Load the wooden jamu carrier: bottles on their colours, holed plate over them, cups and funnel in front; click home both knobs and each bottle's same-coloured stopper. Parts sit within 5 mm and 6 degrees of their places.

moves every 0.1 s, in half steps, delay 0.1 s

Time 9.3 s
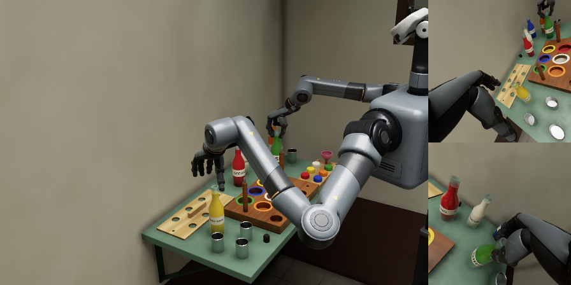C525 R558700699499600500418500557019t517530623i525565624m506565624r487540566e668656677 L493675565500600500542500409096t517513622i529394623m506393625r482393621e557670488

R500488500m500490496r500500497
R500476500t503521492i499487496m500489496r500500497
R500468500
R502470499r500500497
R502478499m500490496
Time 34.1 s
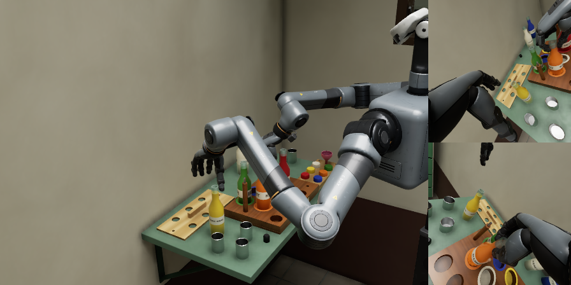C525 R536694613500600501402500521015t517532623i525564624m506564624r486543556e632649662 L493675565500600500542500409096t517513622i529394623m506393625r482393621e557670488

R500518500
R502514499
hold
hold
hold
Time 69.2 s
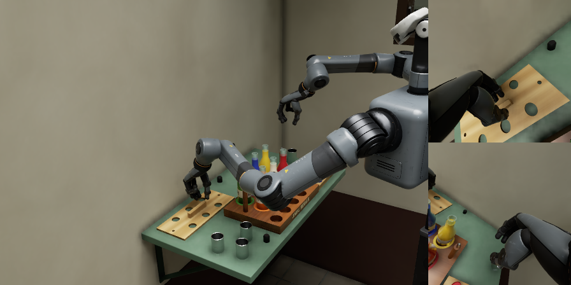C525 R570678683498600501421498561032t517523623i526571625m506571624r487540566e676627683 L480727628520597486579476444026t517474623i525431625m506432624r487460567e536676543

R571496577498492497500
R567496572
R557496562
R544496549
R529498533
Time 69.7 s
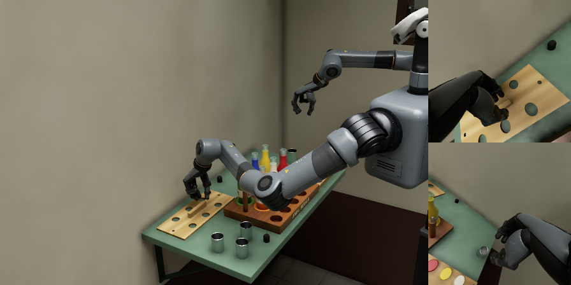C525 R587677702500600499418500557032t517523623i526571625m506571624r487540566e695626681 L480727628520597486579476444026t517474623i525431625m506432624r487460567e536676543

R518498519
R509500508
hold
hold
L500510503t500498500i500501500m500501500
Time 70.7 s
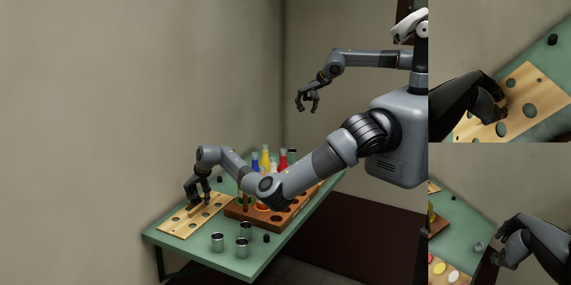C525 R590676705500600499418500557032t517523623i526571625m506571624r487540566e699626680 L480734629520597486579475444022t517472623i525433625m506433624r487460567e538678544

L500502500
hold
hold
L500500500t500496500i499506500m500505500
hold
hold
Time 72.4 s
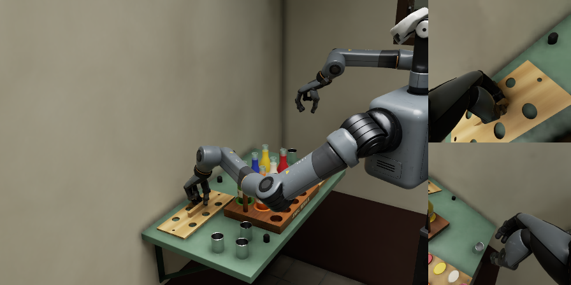C525 R590676705500600499418500557032t517523623i526571625m506571624r487540566e699626680 L480734629520597486579476443008t517466622i525441624m506441624r487460562e538678544

L500466500
R500500500500498500500 L500472500t505468485i498520491m500518490r500499497
L500482500
R500500500
Li498521491r500499499
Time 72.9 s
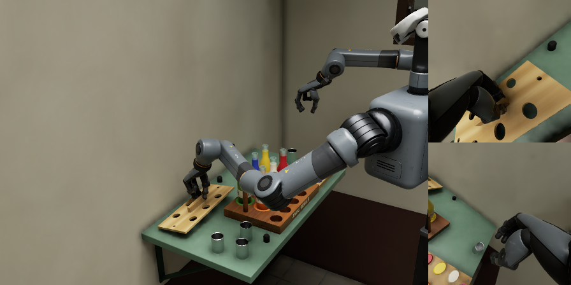C525 R590676705500600499417500556032t517523623i526571625m506571624r487540566e699626680 L480727629520597486579476443008t517465622i525440625m506441624r487459558e537676543

hold
hold
L504490502
L508478504
L515456509
L523438513500500503500
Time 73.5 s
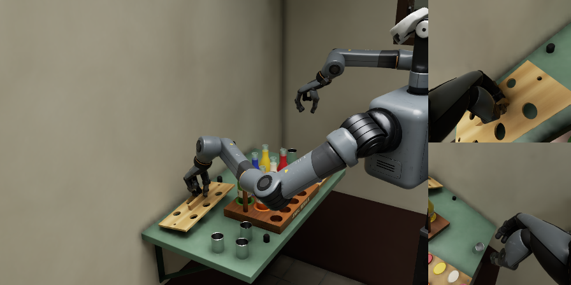C525 R590677705500600499417500556032t517523623i526571625m506571624r487540566e699626680 L481724629520597486579476443008t517465622i525441625m506441624r487458557e536676543

L531420516501500504500
L536410517501500504500
L540404519501500504500
L545406521499500506500
L550408522499500506500
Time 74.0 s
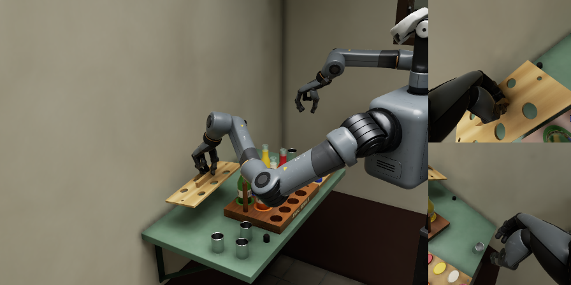C525 R590676705500600499417500556032t517523623i526571625m506571624r487540566e699626680 L490702634516598488580480443008t517465622i525441625m506441624r487458557e534673543

L555412521502502506500
L562418520502502506500
L570428518501500504500
L582442517501500504500
L591456515502500506500
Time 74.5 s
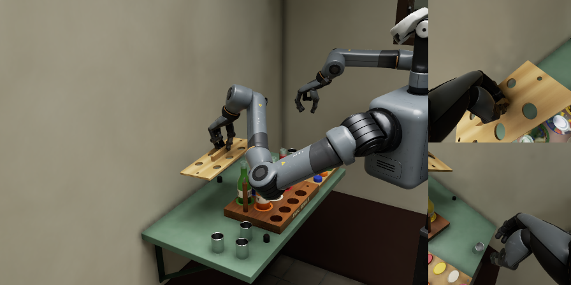C525 R590676705500600499417500556032t517523623i526571625m506571624r487540566e699626680 L506681639511599489581485443008t517465622i525441625m506441624r487458557e533670549

L597472513501500507500e502502519
L601484512501500504500e491484512
L598498512501500504500e482468504
L593510511e478460502
L580518508500500503500e481460505
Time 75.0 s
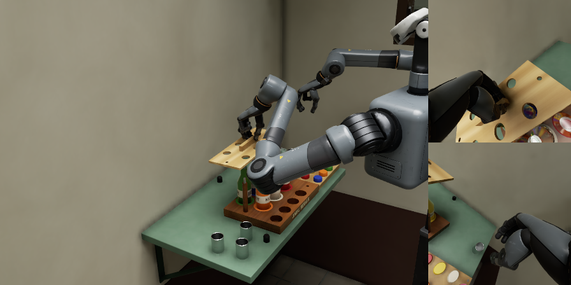C525 R590676706500600499417500556032t517523623i526571625m506571624r487540566e699626680 L532676643505599491581491442008t517465622i525441625m506441624r487458557e532667552

L565516508e485464507
L542516505e491476505
L522516503500502500500e494488499
L508512501t506469485r500499499e496498495
L502504499500500500500e499498498
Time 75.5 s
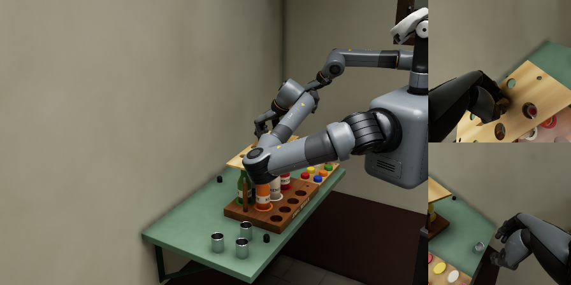C525 R590677706500600499417500556032t517523623i526571625m506571624r487540566e699626680 L545681644503600491581492442008t517465622i525441625m506441624r487458557e529660553

L500502500
hold
L500500500
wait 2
L500504500
L500508500
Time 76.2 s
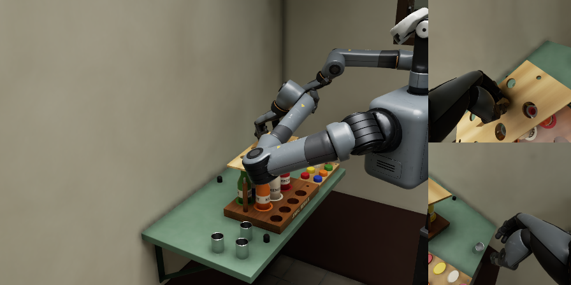C525 R590677706500600499417500556032t517523623i526571625m506571624r487540566e699626680 L545682644504600491581492442008t517465622i525441625m506441624r486457556e529660553

L498512501498502501500
L498514501
L498516501498502501500
L500518500
L502520499
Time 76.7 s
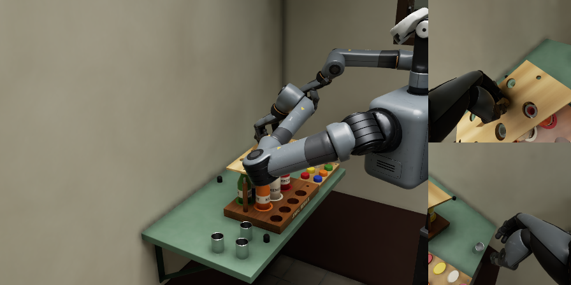C525 R590676706500600499417500556032t517523623i526571625m506571624r487540566e699626680 L544685644503599490580492441008t517465622i525441625m506441624r486457556e529661553

L502518499
L500512500
hold
hold
L502500499
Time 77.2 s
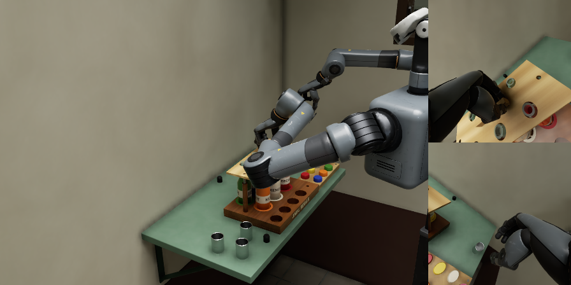C525 R590676705500600499417500556032t517523623i526571625m506571624r487540566e699626680 L544690644503599490580492441008t517465622i525441625m506441624r486457556e529662552

hold
hold
L500498500
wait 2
L502504499501500502500
L502508499
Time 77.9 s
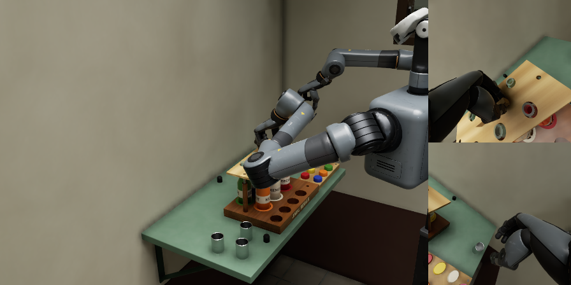C525 R590676706500600499417500556032t517523623i526571625m506571624r487540566e699626680 L544690644503599490580492441008t517465622i525441625m506441624r486457556e529662551

L502514499500502503500
L502518499
L500520500500500500500
L500518500
L500516500t505469486i498522490m500518490
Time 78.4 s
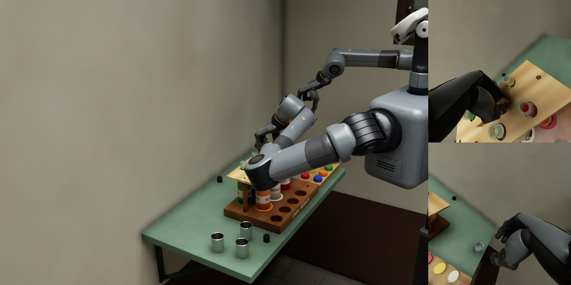C525 R590676706500600499417500556032t517523623i526571625m506571624r487540566e699626680 L544694644502600491580493440008t517465622i525441625m506441624r486457556e530664550

L500514500
hold
hold
hold
L502500499t503483494i499511496m500509496
L502502499t500499500i500500501m500501500
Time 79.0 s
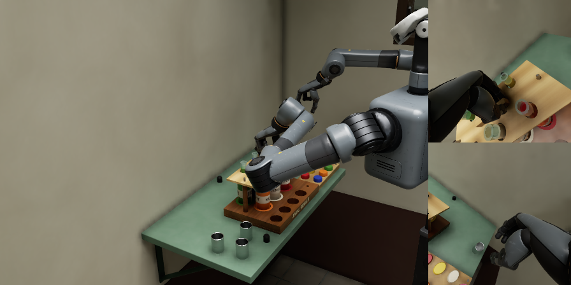C525 R590676706500600499417500556032t517523623i526571625m506571624r487540566e699626680 L544697644502600491580493440008t517466622i525441625m506441624r486457556e530665550

Lt500501500i500499500m500499500
L500500500t500501500i500499500m500498500
Lt500501499i500498499m500498499
L500496500t500502500i500497500m500497500
L499486498t500509500i501491499m500492500r500502504
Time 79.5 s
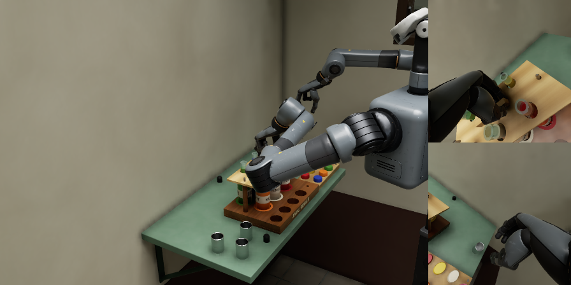C525 R590676705500600499417500556032t517523623i526571625m506571624r487540566e699626680 L544697644502600491580493440013t517469623i525438625m506439624r486457556e530665550

L499474498t500514501i501487500m500487501r500503506
L498454497500504500500t500517501i502483500m500483500r500502507e490478503
L495438494500508500500t500514500i501486500m500485500r500501506
L482436481502512499500r500500505
L466448466502514499500t500504500
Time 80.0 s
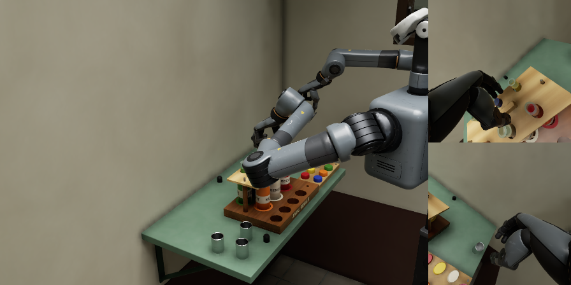C525 R590677706500600499417500556032t517523623i526571625m506571624r487540566e699627680 L543686643501600491577493437051t517487623i527419625m506419625r487460564e529661550

L448468450502520499500
L434486435502526499500
L423502425502530499500
L421514422502532499500
L421524422502534499500e525446376
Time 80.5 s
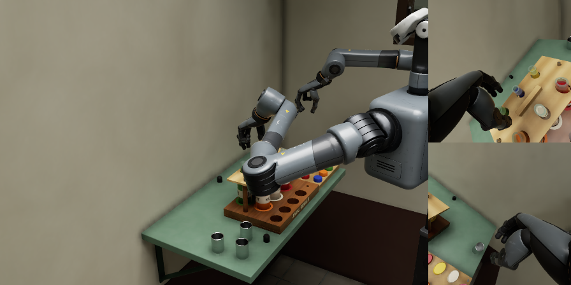C525 R590676705500600499417500556032t517523623i526571625m506571624r487540566e699626680 L527681628501600493562494421056t517489624i527417625m506417625r487460566e527654527

L424528423503536500500
L434534420504538499500
L446538415503538498500e542452418
L464540409502538499500e550506428
L480542404502536499500e558540429
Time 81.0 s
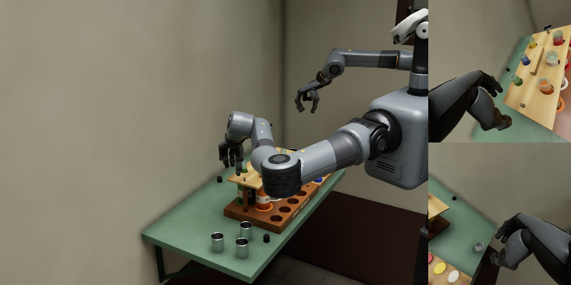C525 R590677705500600499417500556032t517523623i526571625m506571624r487540566e699627680 L509690606500600496532496405056t517489624i527417625m506417625r487460566e536639499

L491546395502536499500
L500546393502536499500
L507546393502536499500
L514548395502534499500
L516552398500532497500
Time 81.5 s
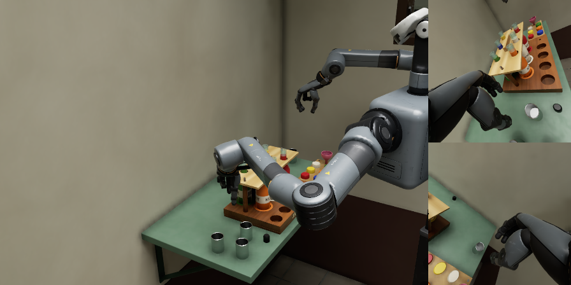C525 R590676705500600499417500556032t517523623i526571625m506571624r487540566e699626680 L508701578499600500499500400056t517489624i527417625m506417625r487460566e553650482

L519554401500528497500
L519558414499522498500
L517558431499518498500
L512550457
L511540481e510504497
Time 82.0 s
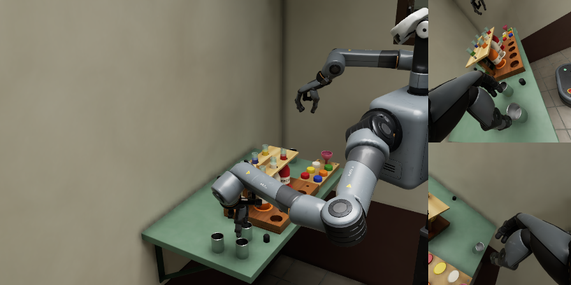C525 R590676705500600499417500556032t517523623i526571625m506571624r487540566e699626680 L512716556500600501479501402056t517489624i527417625m506417625r487460566e568657474

L506526495e502498499
hold
L500502500
L500502500
hold
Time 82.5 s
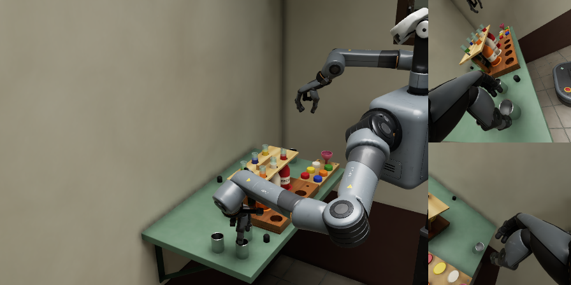C525 R590676705500600499417500556032t517523623i526571625m506571624r487540566e699626680 L513720555500600500478501402056t517489624i527417625m506417625r487460566e569657473

hold
hold
L500508500t500499500i500501500m500502500
L499518498
L497530500m500501500
L497538500t500499500
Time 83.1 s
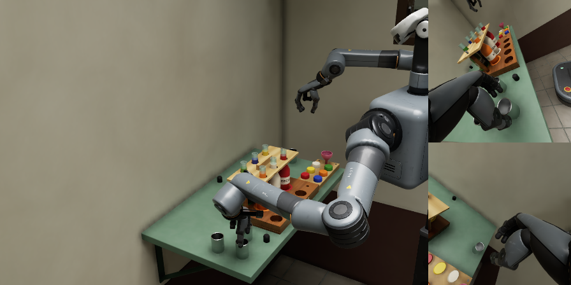C525 R590676705500600499417500556032t517523623i526571625m506571624r487540566e699626680 L513723555500600500478500402054t517489624i527418625m506418625r487460566e569658474

L499534498
L500522500
L502510499
hold
hold
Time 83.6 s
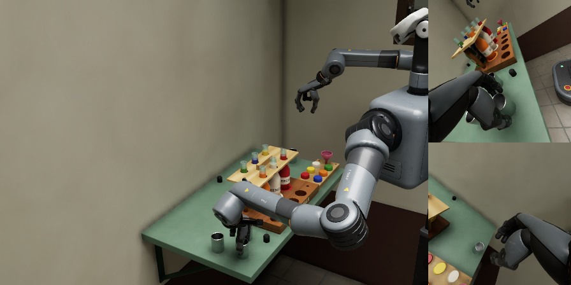C525 R590676705500600499417500556032t517523623i526571625m506571624r487540566e699626680 L513730555501600500478500402054t517488624i527418625m506418625r487460566e569661475

hold
Lt500497500i500503500m500503500
Lt500492500i499508500m500508500
Lt500492500i499509500m500509500
Lt500496500i500502500m500502500
Lt499500500i500501500m500502500
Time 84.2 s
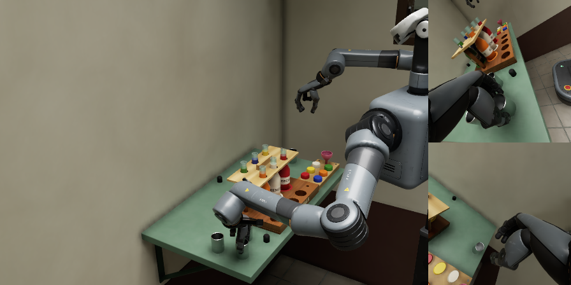C525 R590676705500600499417500556032t517523623i526571625m506571624r487540566e699626680 L513729555500600500478500402039t517481624i526426625m506426625r487460566e569661475

Lt500497500i500505500m500505500
Lt500496500i500505500m500505500
Lt500495500i500504500m500504500
Li500500499m500501499
Lt501491498i500503499m500504498r500500497
L500498500t501486497i500505499m500506498
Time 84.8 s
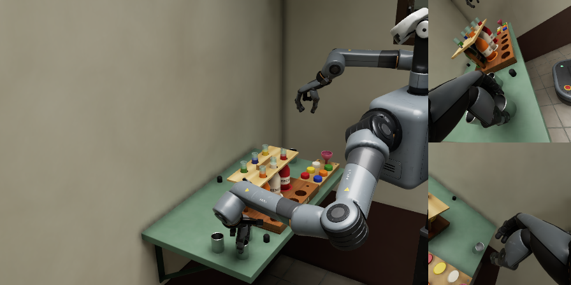C525 R590676705500600499417500556032t517523623i526571625m506571624r487540566e699626680 L513729555500600500478500402036t517481624i526428625m506428625r487460566e569661475

L500488500t501487497r500500497
L501478502t501487498i499507499m500508498r500500497
L501474502t501488498r500500497
L500476500r500500497
L500486500
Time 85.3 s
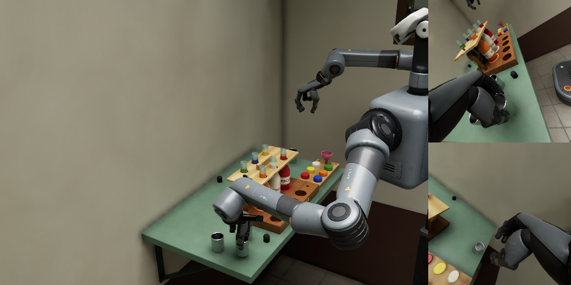C525 R590676705500600499417500556032t517523623i526571625m506571624r487540566e699626680 L513726555500600500478500402034t517479624i526428624m506428625r487460562e569659474

Lm500507498r500499497
hold
hold
L508492504500502500500r500499498
L519484511500506500500
